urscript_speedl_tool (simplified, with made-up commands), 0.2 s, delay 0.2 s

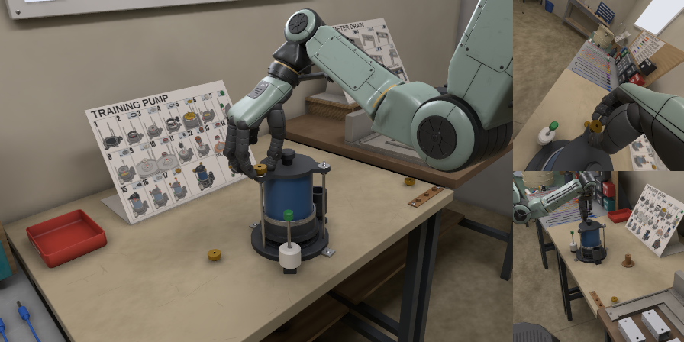R -12 314 738, 0 100 0, -89 0 -45, 26, tips 19 33 149, 31 78 150, 8 79 150, -13 48 79. Base. Camera 516, -2 40 91, 100 6 0

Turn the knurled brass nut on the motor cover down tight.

speedl(in_tool([0.000, 0.000, 0.000, 0.00, 0.00, 0.00]), a=5)
rq_move(242)
set_thumb([0.000, 0.016, 0.000])
set_index([0.000, -0.015, 0.000])
set_middle([0.000, -0.015, 0.000])
set_ring([0.000, 0.000, 0.000])
set_base([0.000, 0.000, 0.00])
